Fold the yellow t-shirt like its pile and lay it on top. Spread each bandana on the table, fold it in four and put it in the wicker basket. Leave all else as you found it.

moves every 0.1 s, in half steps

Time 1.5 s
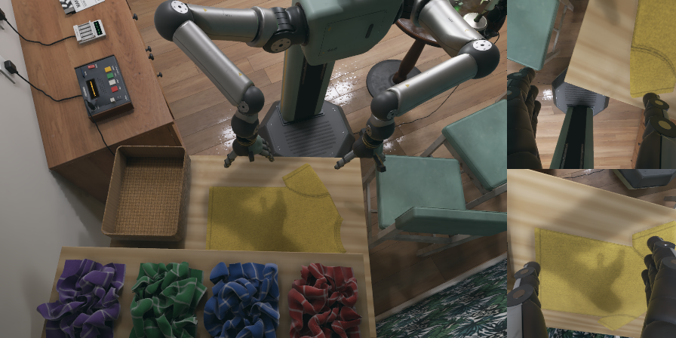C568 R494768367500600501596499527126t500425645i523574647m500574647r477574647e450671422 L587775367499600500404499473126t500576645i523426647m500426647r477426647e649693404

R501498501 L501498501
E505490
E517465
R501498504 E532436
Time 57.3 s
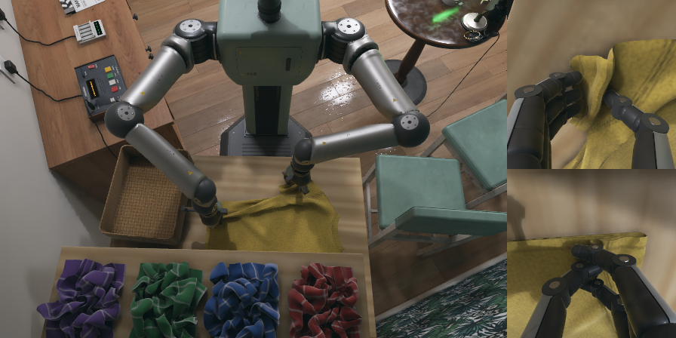C568 R462810326500600504502496600000t500506640i523487640m500517652r477486640e414702368 L537812359499600502552502415025t500524645i523481647m500481647r477480647e604709362

L502502499t500496500i500505500m500505500r500505500
L504502499t500496500i500505500m500505500r500505500
Lt500496500i500505500m500505500r500505500
L502502499t500496500i500505500m500505500r500505500
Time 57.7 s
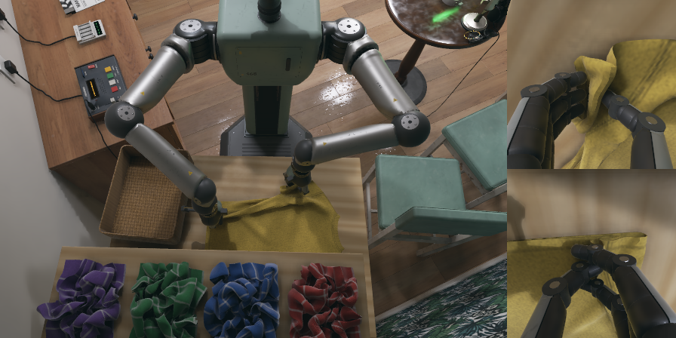C568 R462810326500600504502496600000t500506640i523487640m500517652r477486640e414702368 L537812359499600502552502415016t500520645i523486647m500486647r477486647e604709362

L502502499t500496500i500505500m500505500r500505500
L504502499t500496500i500505500m500505500r500505500
Lt500496500i500505500m500505500r500505500
Lt500496500i500505500m500505500r500505500
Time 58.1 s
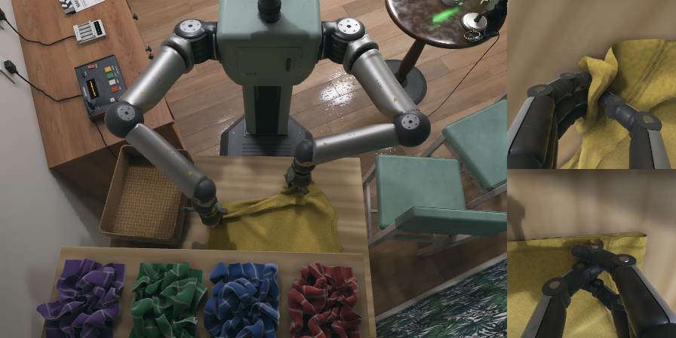C568 R462810326500600504502496600000t500507640i523487640m500517652r477486640e414702369 L538812358499600502552502415006t500516645i523491647m500492647r477491646e604709362

L504502499t500496500i500505500m500505500r500505500
Lt500496500i500505500m500505500r500505500
L504502499t500496500i500505500m500506500r500505500
Lt500495500i500505500m500501499r500505500
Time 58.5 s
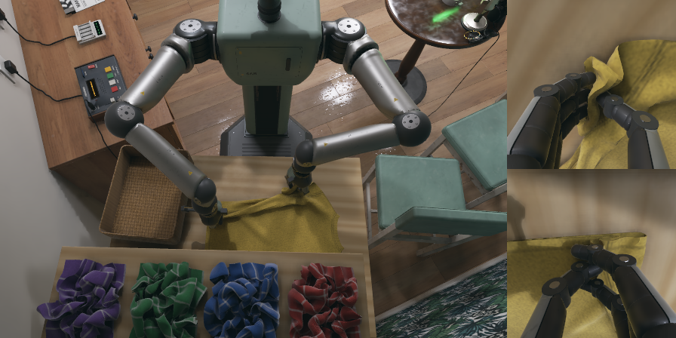C568 R462810326500600504502496600000t500506640i523487640m500517652r477486640e414702369 L538812358499600502552502415002t500514645i523497647m500494648r477497647e605709362

Lt500494500
Lt500495498i500502499m500505498r500502499
L502504501t500492496i500504498m500509497r500503498
Lt500489495i500505498m500512497r500505498
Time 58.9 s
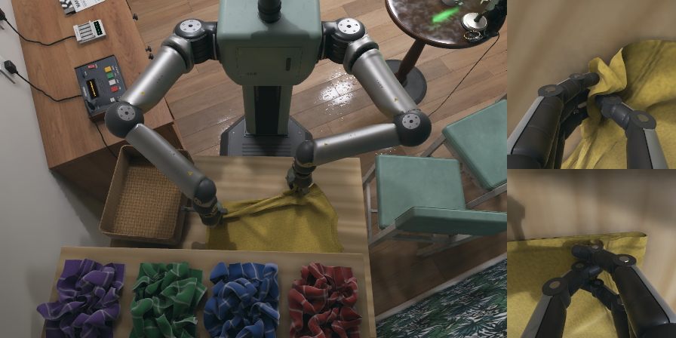C568 R462810326500600504502496600000t500506640i523487640m500517652r477486640e414702368 L538812358499600502552502415001t500512645i523501646m500493648r477500646e605709362

Li500505498
L502498501
L502494501500502500500i500502499r500502499
L504486501501504502500
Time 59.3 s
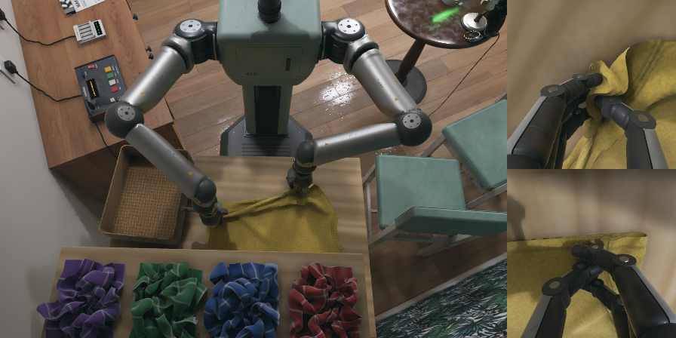C568 R462810326500600504502496600000t500507640i523487640m500517652r477486640e414702368 L538811358499600502551502414001t500511645i523504645m500493649r477503645e605709363

R499496502 L504478501501506502500
L506472498500508500500
R499496502 L505468494502508499500
R498496501 L504466493502508499500
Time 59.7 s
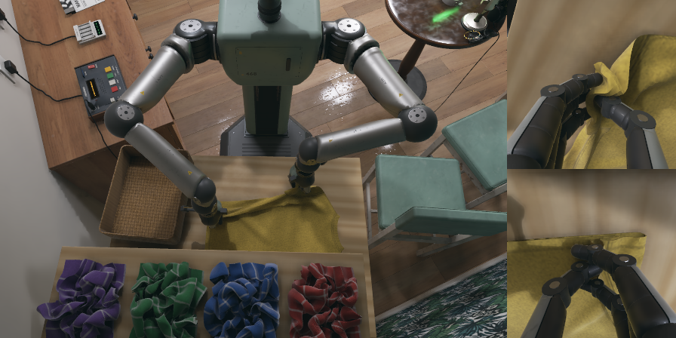C568 R462810326500600504502496600000t500506640i523487640m500517652r477486640e413702369 L539805356498600503546503411001t500511645i523504645m500493649r477503645e607705364

R500496500 L506470492502510499500
R500494500 L507472488500512500500e504474505
L508472485500514500500e500464506
R500492500 L509472481500518500500e493460506
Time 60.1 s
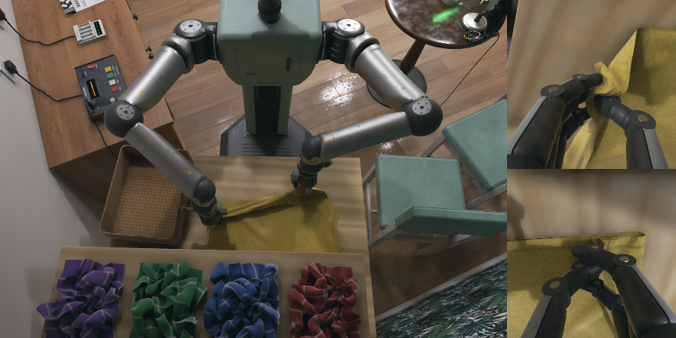C568 R462809326500600504502496600000t500506640i523487640m500517652r477486640e413702369 L541799353499600504537504407001t500511645i523504645m500493649r477502645e608699365

R500490500 L507474475500522500500e495466506
R500490500 L508474469500524500500e495476504
R499492498 L509478466500524500500e494484502
R499492496 L508482464500524500500
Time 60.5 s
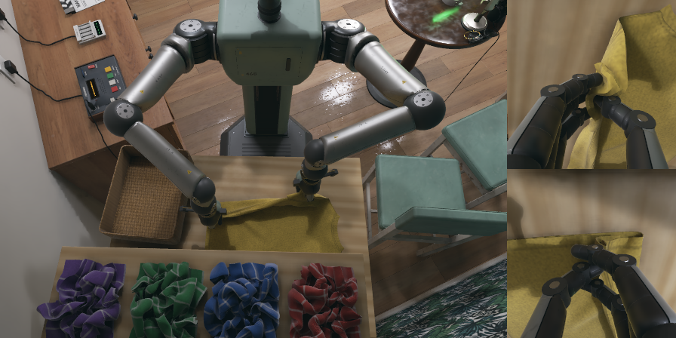C568 R462807325500600504502496600000t500507640i523487640m500517652r477486640e413701369 L543794346499600504519504402001t500511645i523504645m500493649r477502645e607693366

R501494498 L508488462500524500500
R501496498 L508494462500526500500
R499498496 L508500462498528501500
R498498494 L508504462498528501500
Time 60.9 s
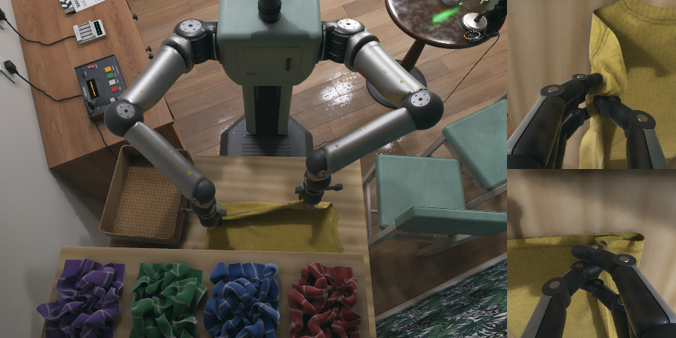C568 R462807324500600504502496600000t500506640i523487640m500517652r477486640e414700369 L544793337500600504499504400000t500511645i523504645m500493649r477502645e605692366

R500498494 L508504462499528498500m500512495
R500498494 L505506461499528498500
R500498494 L503508462500528500500
R500500494 L505510465500528500500
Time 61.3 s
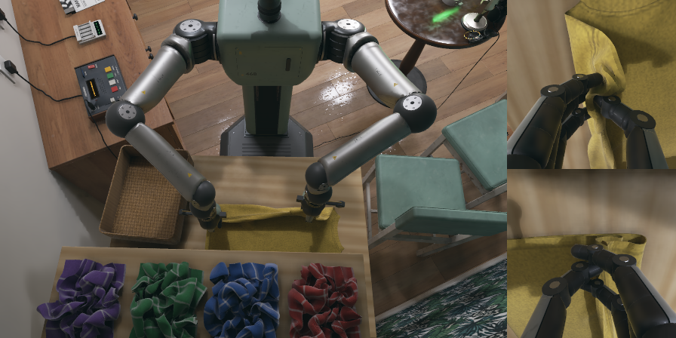C568 R462807322500600504502496600000t500506640i523487640m500517652r477486640e415701368 L545795328501600504477504403000t500511645i523504645m500493649r477503645e601692364

R500500494 L505512465498526501500
R501502496 L503518468498526501500
R501504496 L503522468500524500500
R499506496 L502528470500522500500
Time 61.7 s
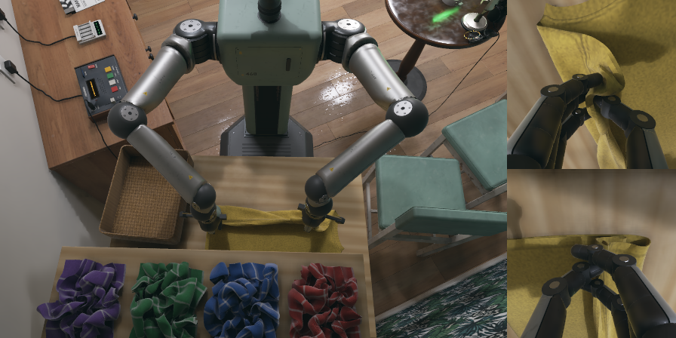C568 R462808321500600504502496600000t500507640i523487640m500517652r477486640e416701367 L546799321502600504459504409000t500511645i523504645m500493649r477503645e596694362

R499508496 L502532472498522501500
R499508496 L502528477498518501500
R499506498 L503524482500514500500
R500504500 L502518487500512500500
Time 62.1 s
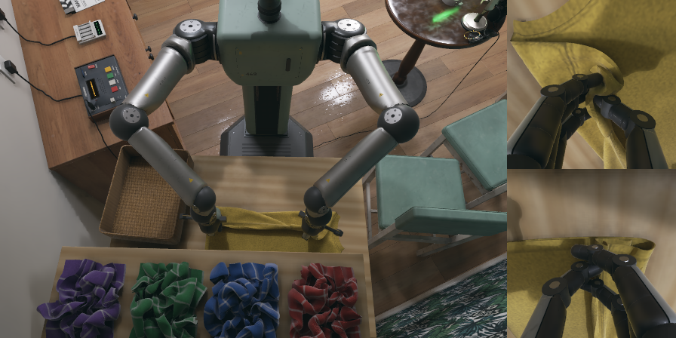C568 R462810320500600504502496600000t500506640i523487640m500517652r477486640e417702367 L546806315502600504448504415000t500511645i523504645m500493649r477503645e592698360

R500502500 L500512492498508501500
L499506498498504501500
hold
hold
E501500
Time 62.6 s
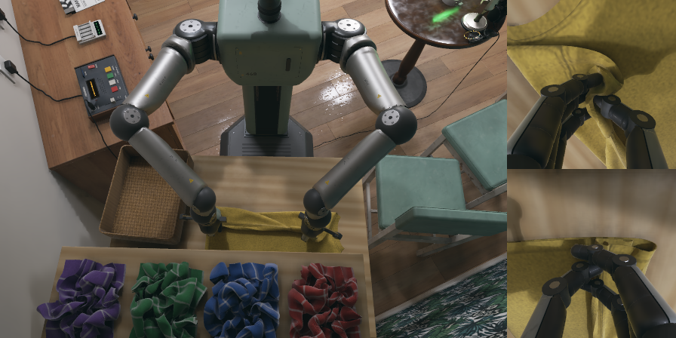C568 R462810319500600504502496600000t500506640i523487640m500517652r477486640e417703367 L546807315502600503445504417000t500511645i523504645m500493649r477503645e591699359

E513511
E536531
E556549
E559551
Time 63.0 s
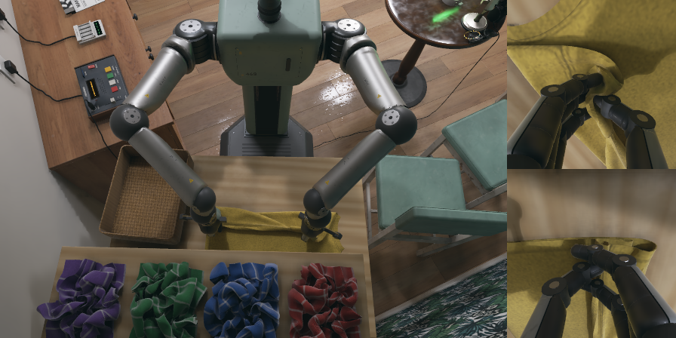C568 R462810319500600504502496600000t500507640i523487640m500517652r477486640e417703367 L546807314502600503445504417000t500511645i523504645m500493649r477503645e591699359

E541535
hold
hold
hold
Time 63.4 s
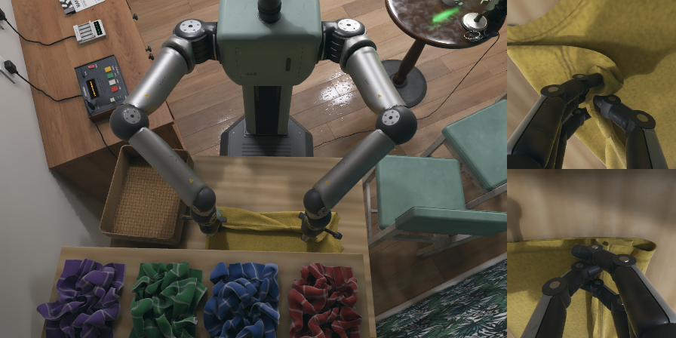C568 R462810319500600504502496600000t500506640i523487640m500517652r477486640e417703367 L546807314502600503445504417000t500511645i523504645m500493649r477503645e591699359

hold
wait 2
R500498504 L502500506
R500500506 L502502512
R500500506 L502502516
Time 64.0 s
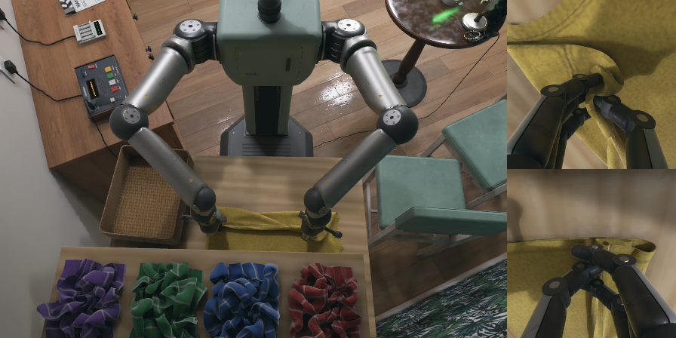C568 R462810320500600504502496600000t500506640i523487640m500517652r477486640e417703367 L546808315502600503445504416000t500511645i523504645m500493649r477503645e592699359

R500500506 L502504516
R500498508 L502504516
R500500508 L500504518
R500500506 L502502516
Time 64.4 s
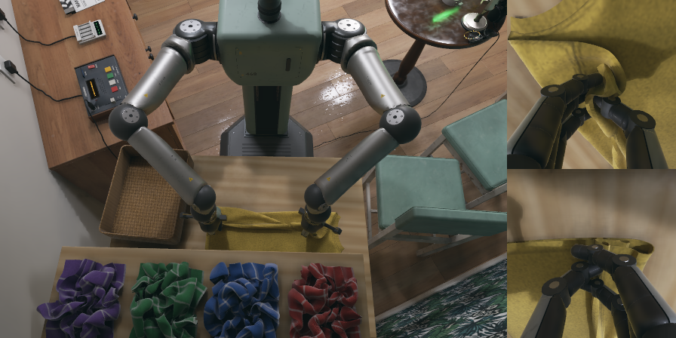C568 R462811321500600504502496600000t500506640i523487640m500517652r477486640e416703367 L546809319502600503445504417000t500511645i523504645m500493649r477503645e593699360

R498500506 L502502512
L502500508
R500498502
hold
hold
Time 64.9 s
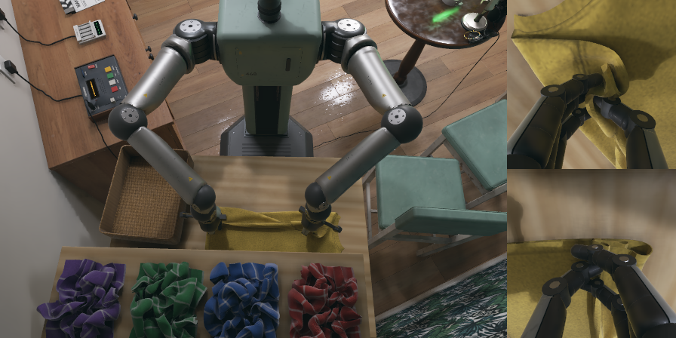C568 R462811321500600504502496600000t500506640i523487640m500517652r477486640e416703367 L547809320502600503445504417000t500511645i523504645m500493649r477503645e594699360

Rt500515489m500469486 Lm500511495
Rt500505495i500509503m500477489r500509503 Lt500498498i500492501m500503497r500493501
Rt500487502i500524506m500495494r500524506 Lt500511500i500480502m500488498r500484501
Rt500471504i500536506m500510496r500537506 Lt500521500i500469502m500484498r500471502
Rt500468506m500511496r500530504 Lt500522500i500475501m500478498r500476501
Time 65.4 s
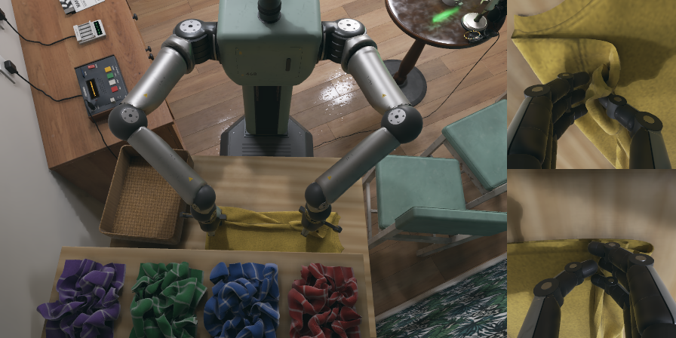C568 R462811321500600504502496600008t500493642i523511645m500519648r477511645e416703367 L547809320502600503445504417021t500521645i523483647m500482647r477484647e594699360

Rt500470503i500521502m500511497r500521502 Lt500516500i500481500r500481500
Rt500486500i500510501m500504498 Lt500508500m500490500r500489500
Rt500495499 Lt500503500
Rm500499500
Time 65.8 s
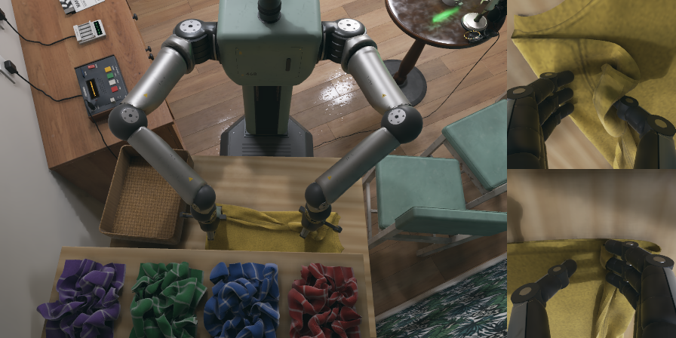C568 R462811321500600504502496600035t500472645i523525647m500526646r477525646e416703367 L547809320502600503445504417045t500532645i523470646m500469647r477470647e594699360

hold
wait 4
L498498500
R500498498 L494498494
R500498492 L492500488
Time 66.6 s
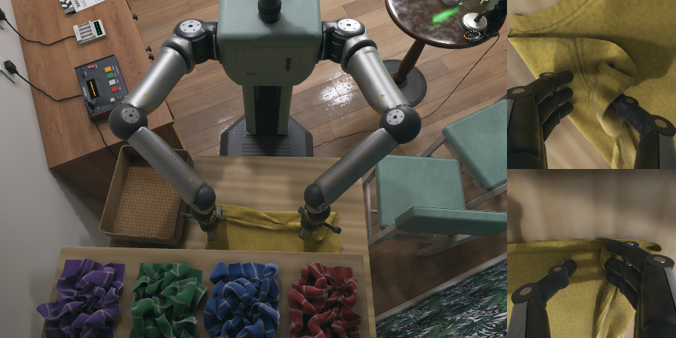C568 R462810321500600504502496600035t500473645i523525647m500525646r477525646e416703367 L546809319502600503445504417045t500532645i523470646m500469647r477470647e594699360

R500498490 L490500484
R500498490 L488498484
R500498490 L488498484
R500498492 L490498484
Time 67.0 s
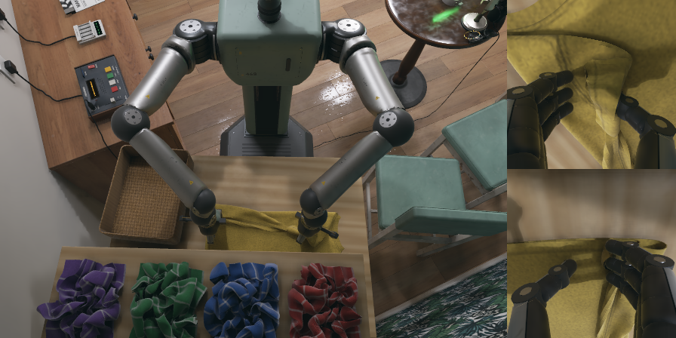C568 R461811318500600504502496600035t500473645i523525647m500525646r477525646e418703366 L543809315502600503445504417045t500532645i523470646m500469647r477470647e589700359

R500498490 L490498484
R500500490 L490498484
R500500490 L490498484
R502498490 L488500484
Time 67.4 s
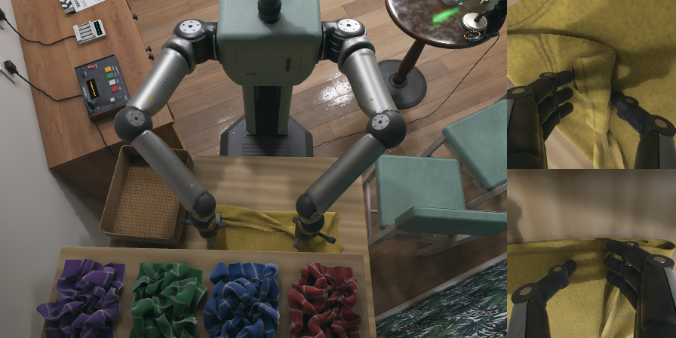C568 R461811315500600504502496600035t500473645i523525647m500525646r477525646e420704366 L541809311502600503445504417045t500532645i523470646m500469647r477470647e585701358

R502498492 L490500484
R500498490 L490498484
R500498490 L490496484
R500498490 L488498484
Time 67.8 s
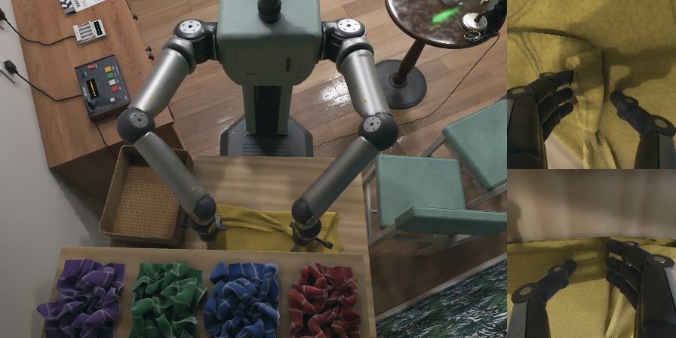C568 R461811313500600504502496600035t500473645i523525647m500525646r477525646e421704365 L538809307502600503445504417045t500532645i523470646m500469647r477470647e580702357

R500498492 L488498484
R500498492 L488498486
R500498490 L490498484
R502498490 L490500484
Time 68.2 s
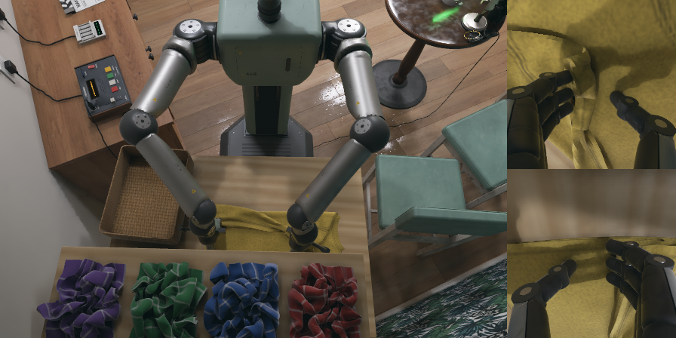C568 R461811311500600504502496600035t500473645i523525647m500525646r477525646e423705364 L536809304502600503445504417045t500532645i523470646m500469647r477470647e575704356

R502498490 L488498484
R500498492 L490498486
L494498492
R500498500
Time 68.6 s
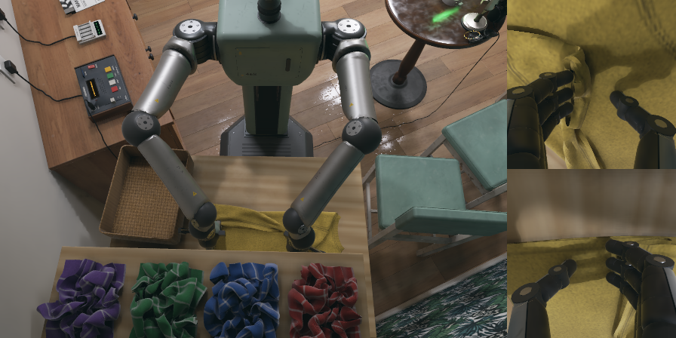C568 R461811308500600504502496600035t500473645i523525647m500525646r477525646e425705363 L534809300502600503445504417045t500532645i523470646m500469647r477470647e570705356

hold
hold
R502496502 L500498502498500502500
R500494502 L498498500496500502500
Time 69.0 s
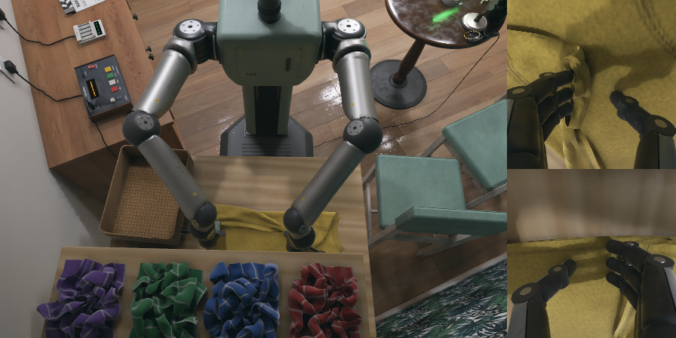C568 R461811308500600504502496600035t500473645i523525647m500525646r477525646e425705363 L533809300501600502445503417045t500532645i523470646m500469647r477470647e571705356

R500492502 L498496498492500504500
R500490504 L498496496488500506500
R502488504 L496496494488500508500
R502488504 L494496492486500510500
